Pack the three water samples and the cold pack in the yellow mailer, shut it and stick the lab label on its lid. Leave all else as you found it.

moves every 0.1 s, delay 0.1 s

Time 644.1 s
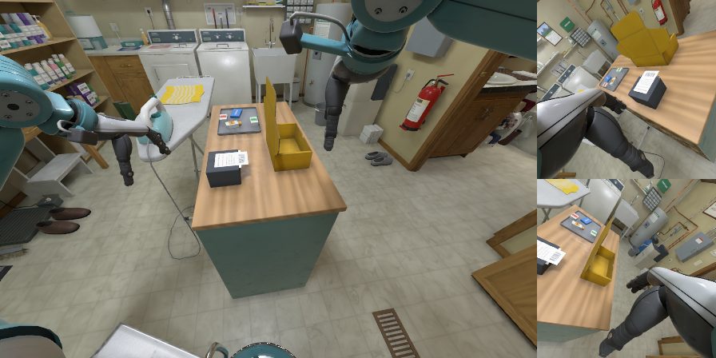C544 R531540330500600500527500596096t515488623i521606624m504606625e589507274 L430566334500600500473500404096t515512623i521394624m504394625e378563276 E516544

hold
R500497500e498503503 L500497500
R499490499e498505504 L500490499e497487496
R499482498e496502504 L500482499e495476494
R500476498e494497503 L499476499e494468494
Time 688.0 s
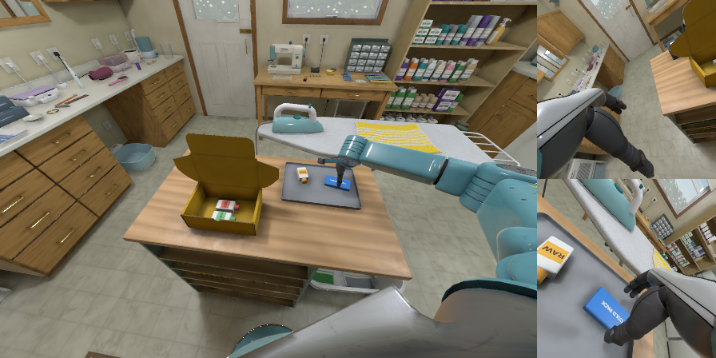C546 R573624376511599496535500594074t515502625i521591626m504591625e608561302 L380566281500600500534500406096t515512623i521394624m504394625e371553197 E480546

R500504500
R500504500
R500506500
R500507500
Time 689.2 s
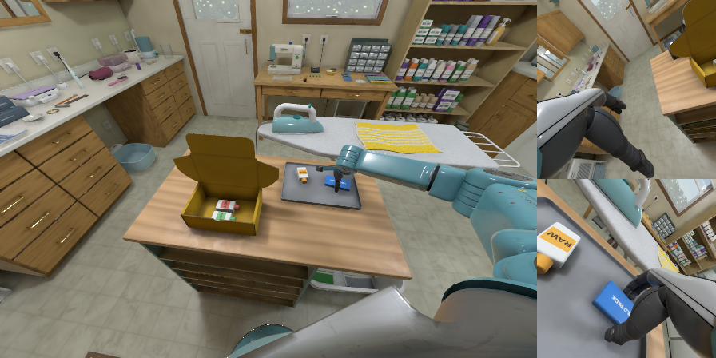C546 R573632376511599496535500594066t515504625i521586626m504584625e606564303 L380566281500600500534500406096t515512623i521394624m504394625e371553197 E480546

Rt500503500i500495500m500495500
Ri500495500m500495500
Rt500503500i500495500m500495500
Rt500503500i500495500m500495500
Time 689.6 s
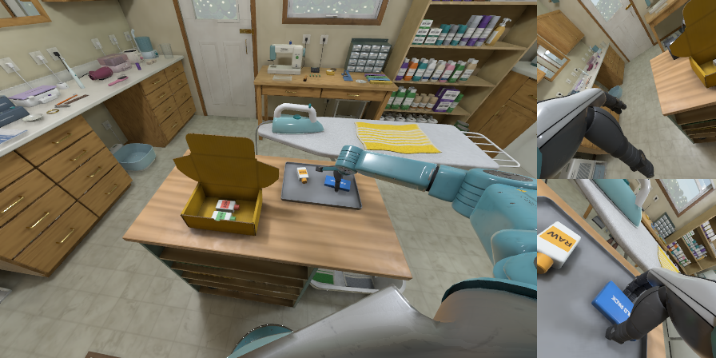C546 R573632376511599496535500594057t515507625i521580626m504578625e606564303 L380566281500600500534500406096t515512623i521394624m504394625e371553197 E480546

Ri500495500m500495500
Rt500503500i500495500m500495500
Rt500499500i500494500m500500499
Rt500502499i500498499m500499499
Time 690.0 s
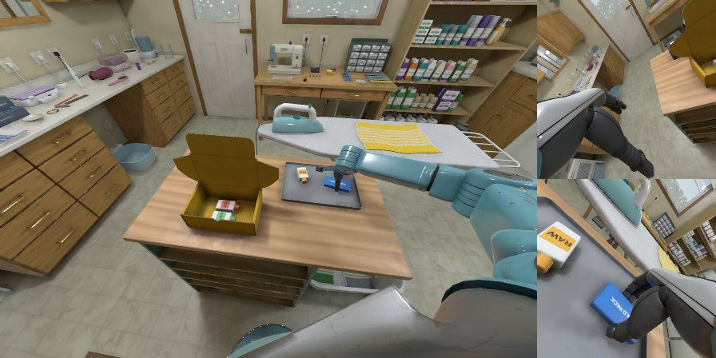C546 R573632376511599496535500594051t515508625i521575626m504574626e607564303 L380566281500600500534500406096t515512623i521394624m504394625e371553197 E480546

Rt500512499i500494499m500496499
Rt501522498i500489498m500493499
Rt501525497i499486497m500492498
hold
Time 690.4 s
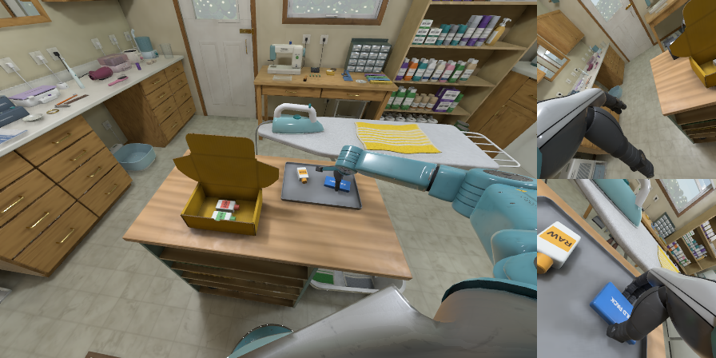C546 R573632376511599496535500594049t515510624i521573625m504574625e607564303 L380566281500600500534500406096t515512623i521394624m504394625e371553197 E480546

Rt501526496i499483496m500489497
R500500499
hold
hold
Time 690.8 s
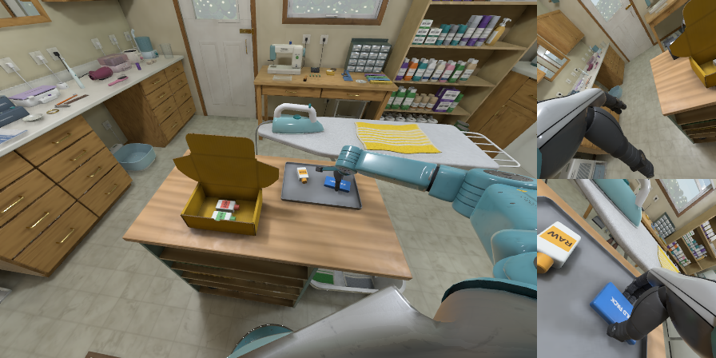C546 R573632376511599496535500594048t515510624i521573625m504573625e607564302 L380566281500600500534500406096t515512623i521394624m504394625e371553197 E480546

hold
R500498500
R500497500
R500495500
R500494500
R500491500
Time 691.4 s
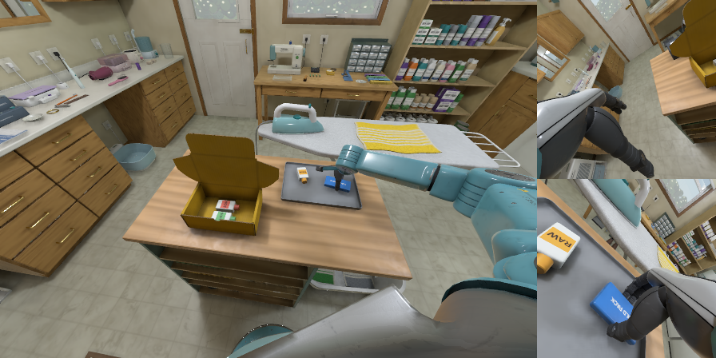C546 R573631376511599496535500594048t515510624i521573625m504573625e607564302 L380566281500600500534500406096t515512623i521394624m504394625e371553197 E480546

R500488500e503492501
R500483500
R500479500
R500476500
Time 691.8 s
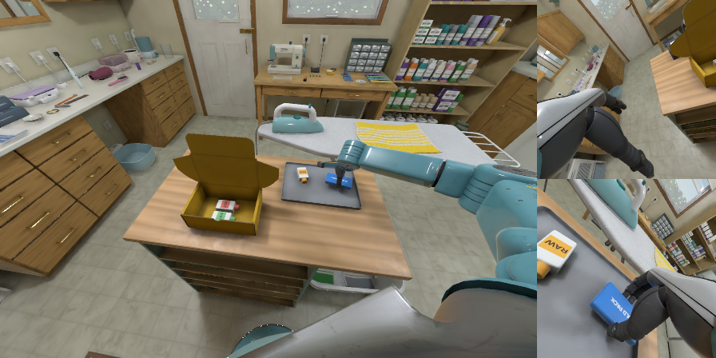C546 R573625376511599496535500594048t515510624i521573625m504573625e609560302 L380566281500600500534500406096t515512623i521394624m504394625e371553197 E480546

R500476500
R500485500
R500494500
hold
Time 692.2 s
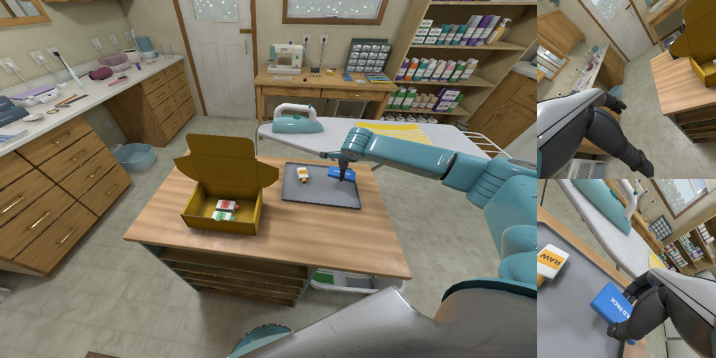C546 R573617376511599496535500594048t515510624i521573625m504573625e610558302 L380566281500600500534500406096t515512623i521394624m504394625e371553197 E480546

hold
R479496481500484500500
R458492462500469500500
R450490452500464500500
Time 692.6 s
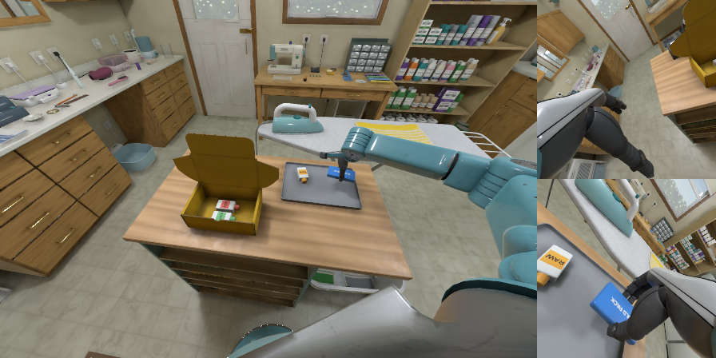C546 R567616371512599498520500598048t515510624i521573625m504573625e613556299 L380566281500600500534500406096t515512623i521394624m504394625e371553197 E480546

R450490452499463500500
R450490453499463500500
R450490453499463501500e501495500
R449490453499462501500
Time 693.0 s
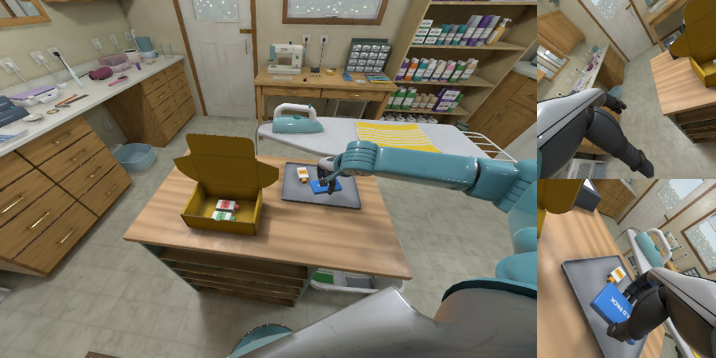C546 R546611351512599504467500594048t515510624i521573625m504573625e615554297 L380566281500600500534500406096t515512623i521394624m504394625e371553197 E480546

R449490455499462500500
R447491461499463500500
R446492469499464501500
R443494480499471501500
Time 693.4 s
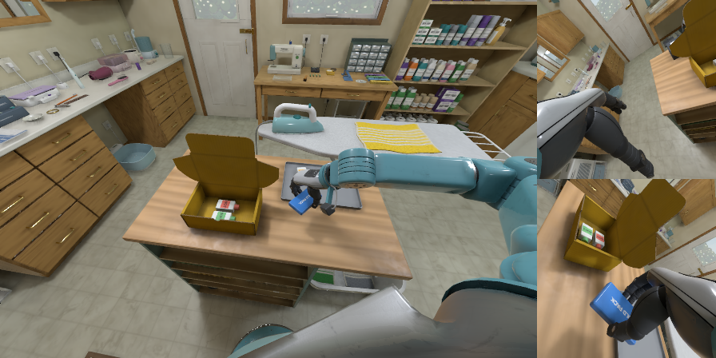C546 R523607334509599510422501563048t515510624i521573625m504573625e609557303 L380566281500600500534500406096t515512623i521394624m504394625e371553197 E480546

R441496490500479501500e455514531
R438497501500484500500
R437498510500487500500
R435499515500488501500
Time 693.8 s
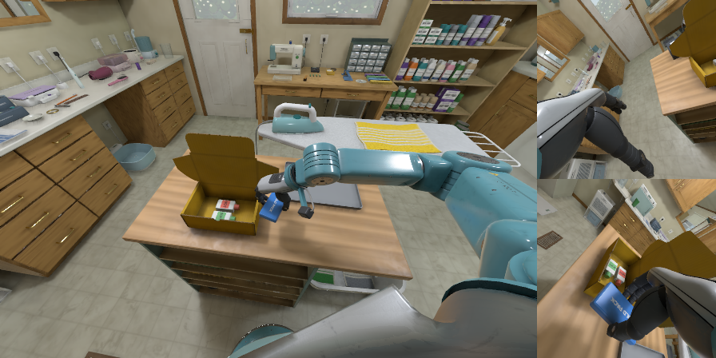C546 R498606331505599511407501536048t515510624i521573625m504573625e587563316 L380565281500600500534500406096t515512623i521394624m504394625e371552197 E480546

R435500518500488501500
R437500519500488501500
R442503518500489501500
R458515513501493501500
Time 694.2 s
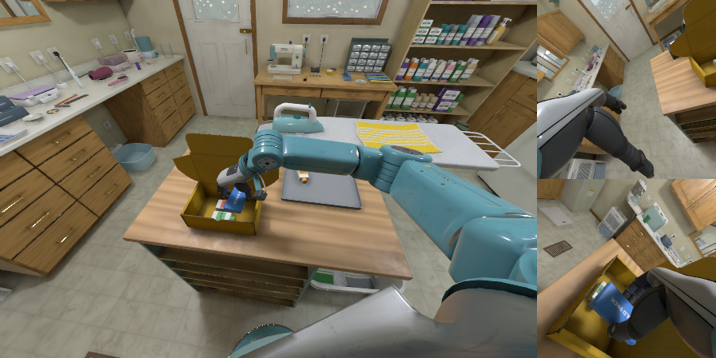C546 R470606339503599511402501519048t515510624i521573625m504573625e561564322 L380566281500600500534500406096t515512623i521394624m504394625e371552197 E480546

R475529508501497500500
R490540504e488515493
R497542502500500501500e496516492
R501531501
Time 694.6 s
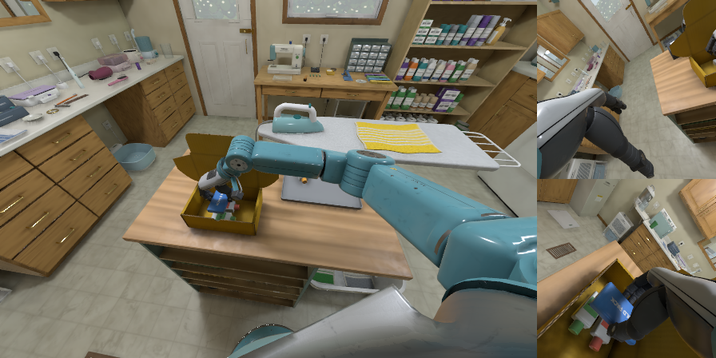C546 R460619342503599512401501514048t515510624i521573625m504573625e553569320 L380566281500600500534500406096t515512623i521394624m504394625e371553197 E480546

R501517501t500520498i500488498m501492498
R501508500t500507500i500496500m500497500
Rt500499500i500501500m500501500
Rt500499500i500501500
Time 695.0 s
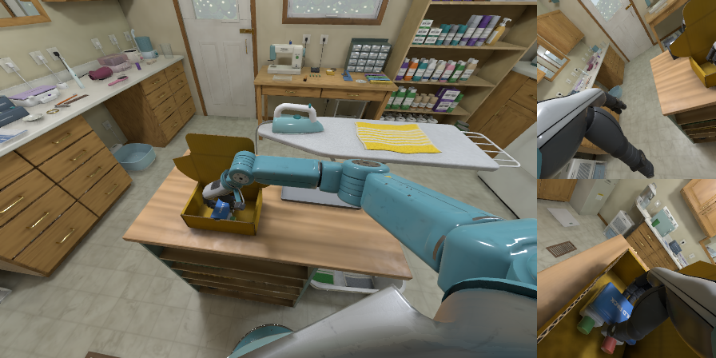C546 R461626342502599512401500514050t515509625i521574626m504573626e553572319 L380566281500600500534500406096t515512623i521394624m504394625e371553197 E480546

Rt500498500i500502500m500502500
Rt500498500i500502500m500502500
Rt500495500i500507500m500507500
Rt500491500i500514500m500515500
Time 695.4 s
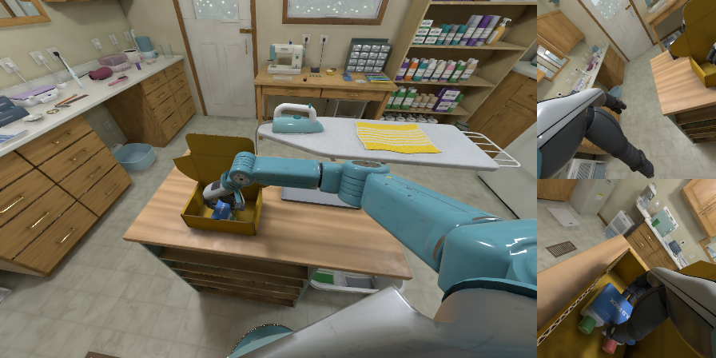C546 R461626342502599512401500514055t515506625i521576626m504576626e554572319 L380566281500600500534500406096t515512623i521394624m504394625e371553197 E480546

Rt500493500i500514500m500515500
Rt500497500
R500497500t500502500
R500484500t500503500
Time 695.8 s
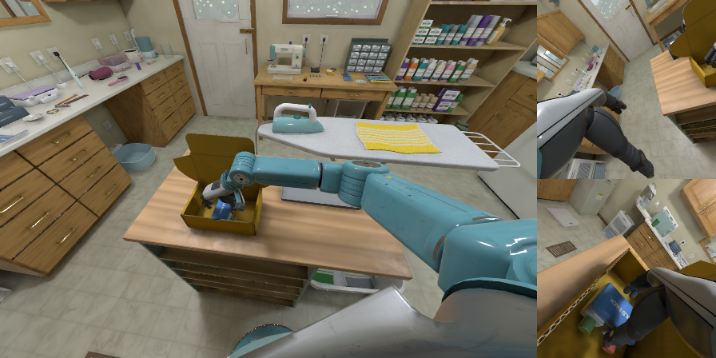C546 R461626342502599512401500514077t515499625i521590626m504591626e554571319 L380566281500600500534500406096t515512623i521394624m504394625e371553197 E480546

R501470500t500502500i500499500m501497500
R509462499502499500500t500504500i500497500m501495500
R521462498503498500500t500504500
R541473495505496500500t500504500i500497500m500495500
